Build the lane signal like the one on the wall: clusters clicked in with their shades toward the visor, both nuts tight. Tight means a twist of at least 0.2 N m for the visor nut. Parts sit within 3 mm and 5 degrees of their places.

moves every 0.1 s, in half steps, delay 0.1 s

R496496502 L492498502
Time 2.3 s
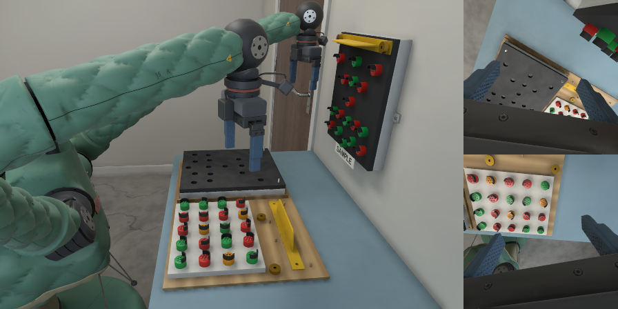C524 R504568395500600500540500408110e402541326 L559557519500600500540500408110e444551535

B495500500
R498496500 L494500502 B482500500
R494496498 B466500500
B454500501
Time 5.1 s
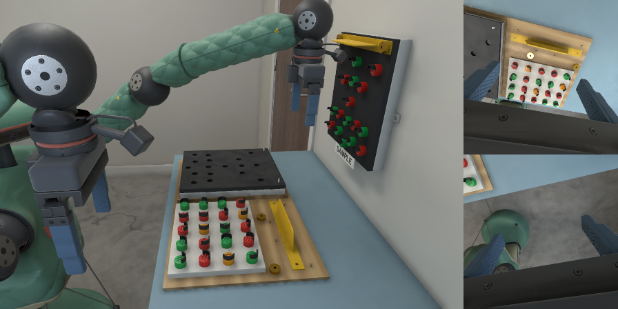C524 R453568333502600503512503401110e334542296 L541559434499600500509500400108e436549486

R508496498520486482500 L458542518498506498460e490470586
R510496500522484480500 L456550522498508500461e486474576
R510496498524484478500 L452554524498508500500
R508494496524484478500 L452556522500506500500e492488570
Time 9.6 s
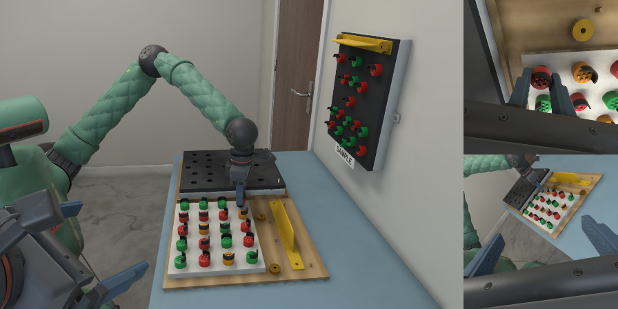C524 R461563327534540585578537451110e344617261 L506627451500600500480500402026e427540545

L496418542500474500500e470476510
L498438570498468500500e466478526
L498464590498466500500e478500554
L498482602500464500500e488518572
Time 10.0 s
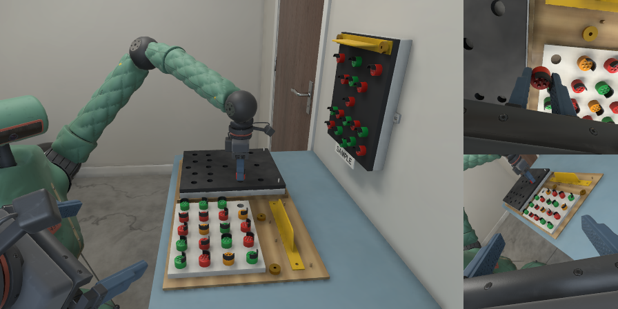C524 R461563327534540585579537451110e344617261 L506612461501600499498499400026e419534550

L498492608500464500500e486522572
L496496604500466500500e490530574
L494496604502464500500e490532576
L496498602500464500500e494540578
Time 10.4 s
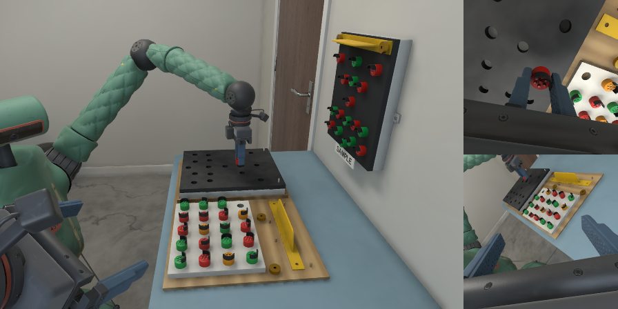C524 R461563327534540585579537451110e345618261 L506611483501600499524499403026e414537567

L498498604500464500500e490538574
L498500604500466502500e492546574
L496500602500466500500e484538566
L496506592500468500500e484536556
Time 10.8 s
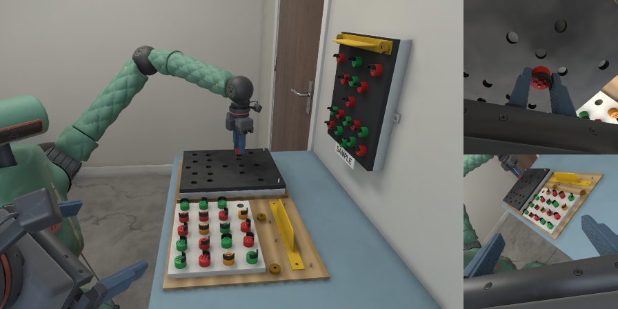C524 R461563327534540585579537451110e344617261 L506611504500600500548500412026e410545585

L496510578500472500500e492542552
L498508548500484500500e506536532
Le510518510
hold
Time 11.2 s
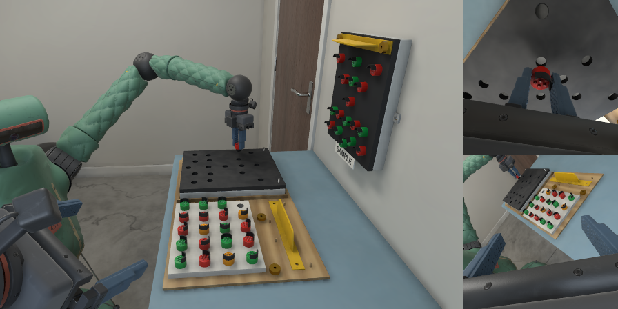C524 R461563328534540585578537451110e344617261 L506614518500600499562499421026e406553597

hold
hold
L498498502500500500500
L498514502
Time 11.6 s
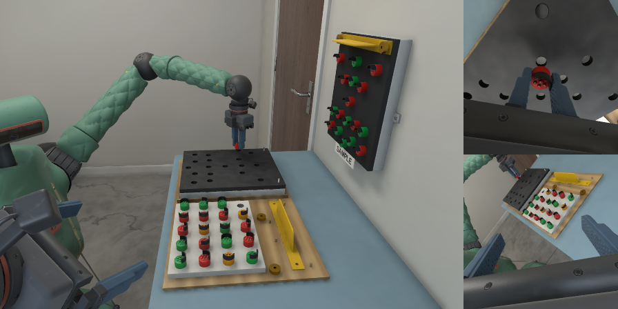C524 R461563327534540585579537451110e344617261 L506613518500600500562500421026e406553597

L500540500500498500500
L500552500
L498542502
L498528502e512508496
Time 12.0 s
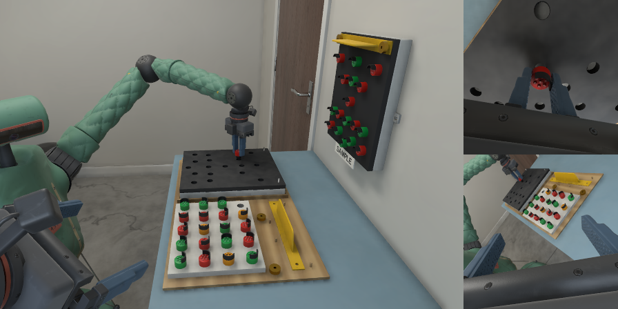C524 R461563327534540585578537451110e344617261 L506622517500600500562500422026e408555598

L498528502e512506494
L498528500
L498526502
L498530500
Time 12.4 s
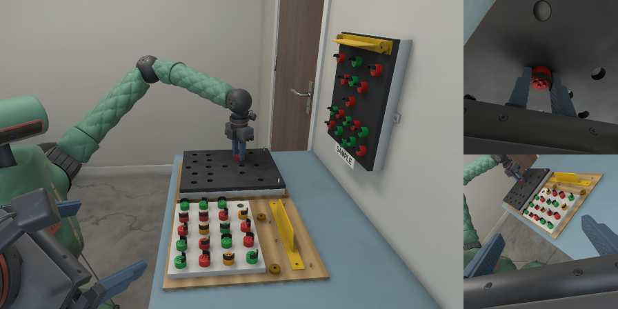C524 R461563327534540585579537451110e344617261 L506625518500600500562500422026e409556598

hold
hold
hold
hold
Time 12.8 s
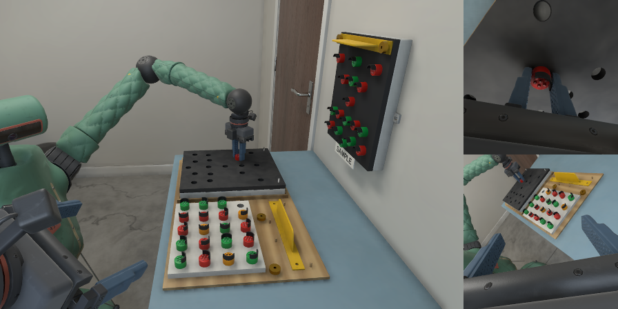C524 R461563327534540585579537451110e345617261 L506625518500600500562500422026e409557598

L496514502
L496502502
L496496500
L496492500
hold
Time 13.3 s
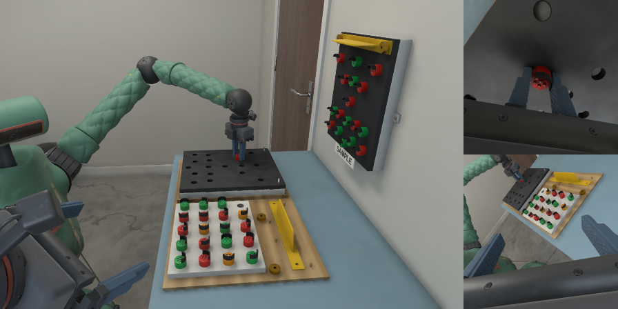C524 R461563327534540585578537451110e345618261 L506625518500600500562500422026e409557598

hold
hold
hold
L496494500498500500511
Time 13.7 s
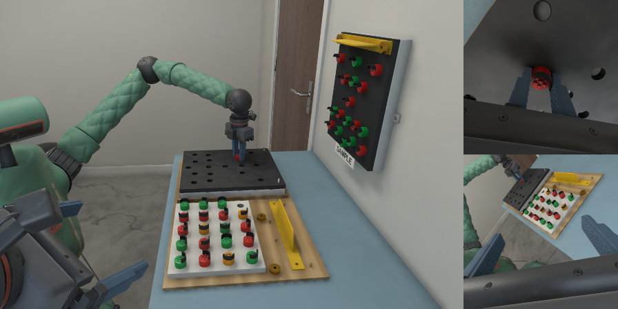C524 R461563327534540585578537451110e344617261 L506625518500600500562500422026e409557598

hold
hold
L500498502
hold
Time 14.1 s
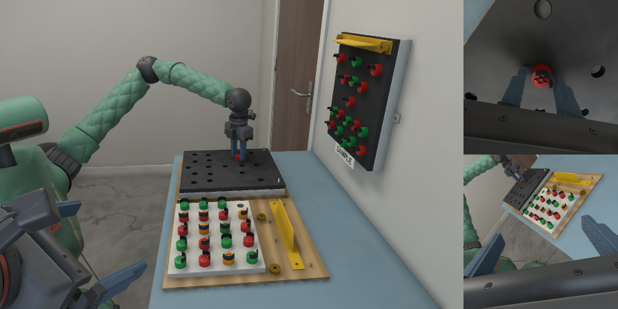C524 R461563327534540585579537451110e344617261 L506624517500600500562500422037e409557598

L498490502
L498456502e500484486
L496424496500498500500e496472478
L490432462500486500500e504464460
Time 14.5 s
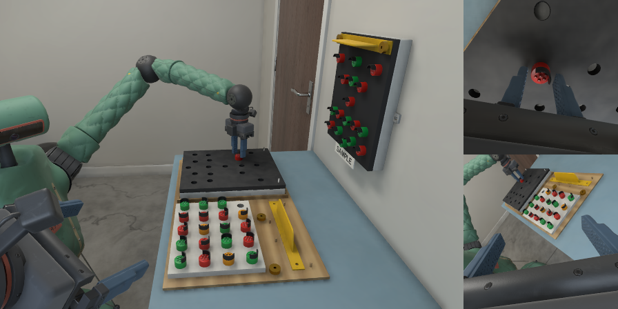C524 R461563328534540585578537451110e344617261 L506619517500600499563500422037e408556598

L482466426500472500500e518462444
L480490402502462500500e524460432
L478496398500460500500e526462428
L478498400500462500500e524464426
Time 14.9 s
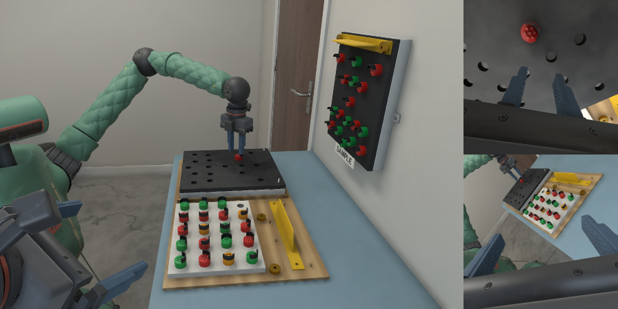C524 R461563327534540585578537451110e344617261 L503613501500600500577500437037e409547588

L478496402498462498500e522464424
L476496400498460500500e522464418
L478498398498460500500e520466414
L478498400500462500500e520468412
